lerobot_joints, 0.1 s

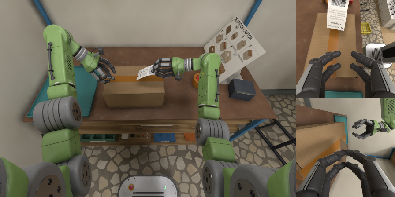R joints 8 16 41 54 110 -116 -33, 624 -34 240, 17 93 -33, 4 33 94, 0, tips 18 -5 146, 18 7 146, -18 6 146, -18 -6 146. L joints 15 19 78 11 97 -147 60, 588 187 230, 2 -57 -82, -100 -3 0, 25, tips 18 21 147, 18 -20 146, -18 -20 147, -18 20 147. Torso joints 650. Base. Head 0 55. Camera 107 0 726, 57 0 -82, 0 -100 0
{"right_j1.pos": 8.1, "right_j2.pos": 15.6, "right_j3.pos": 40.8, "right_j4.pos": 54.1, "right_j5.pos": 110.1, "right_j6.pos": -116.1, "right_j7.pos": -32.6, "right_grip.pos": 0, "right_thumb_x.pos": 18.5, "right_thumb_y.pos": -5.1, "right_thumb_z.pos": 146.0, "right_index_x.pos": 18.4, "right_index_y.pos": 7.0, "right_index_z.pos": 145.9, "right_middle_x.pos": -18.4, "right_middle_y.pos": 5.7, "right_middle_z.pos": 146.2, "right_ring_x.pos": -18.4, "right_ring_y.pos": -6.4, "right_ring_z.pos": 145.9, "left_j1.pos": 15.0, "left_j2.pos": 19.1, "left_j3.pos": 78.5, "left_j4.pos": 11.0, "left_j5.pos": 96.8, "left_j6.pos": -147.3, "left_j7.pos": 59.7, "left_grip.pos": 19, "left_thumb_x.pos": 18.5, "left_thumb_y.pos": 20.5, "left_thumb_z.pos": 146.7, "left_index_x.pos": 18.4, "left_index_y.pos": -20.1, "left_index_z.pos": 146.3, "left_middle_x.pos": -18.4, "left_middle_y.pos": -20.3, "left_middle_z.pos": 146.6, "left_ring_x.pos": -18.4, "left_ring_y.pos": 20.2, "left_ring_z.pos": 146.7, "t1.pos": 650.2, "forward.pos": 0.0, "left.pos": 0.0, "turn_left.pos": 0.0, "pan.pos": -0.1, "tilt.pos": 55.0}

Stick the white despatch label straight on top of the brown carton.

{"right_j1.pos": 2.0, "right_j2.pos": 19.3, "right_j3.pos": 39.1, "right_j4.pos": 49.7, "right_j5.pos": 113.1, "right_j6.pos": -120.8, "right_j7.pos": -32.4, "right_grip.pos": 0, "right_thumb_x.pos": 18.5, "right_thumb_y.pos": 1.3, "right_thumb_z.pos": 142.8, "right_index_x.pos": 18.4, "right_index_y.pos": -2.0, "right_index_z.pos": 142.0, "right_middle_x.pos": -18.4, "right_middle_y.pos": -3.5, "right_middle_z.pos": 142.9, "right_ring_x.pos": -18.4, "right_ring_y.pos": 4.3, "right_ring_z.pos": 140.6, "left_j1.pos": 15.0, "left_j2.pos": 19.1, "left_j3.pos": 78.5, "left_j4.pos": 10.9, "left_j5.pos": 96.9, "left_j6.pos": -147.3, "left_j7.pos": 59.7, "left_grip.pos": 20, "left_thumb_x.pos": 18.5, "left_thumb_y.pos": 20.7, "left_thumb_z.pos": 146.7, "left_index_x.pos": 18.4, "left_index_y.pos": -20.2, "left_index_z.pos": 146.3, "left_middle_x.pos": -18.4, "left_middle_y.pos": -20.1, "left_middle_z.pos": 146.3, "left_ring_x.pos": -18.4, "left_ring_y.pos": 20.4, "left_ring_z.pos": 147.0, "t1.pos": 650.2, "forward.pos": -0.1, "left.pos": -0.1, "turn_left.pos": 0.0, "pan.pos": 0.0, "tilt.pos": 55.0}
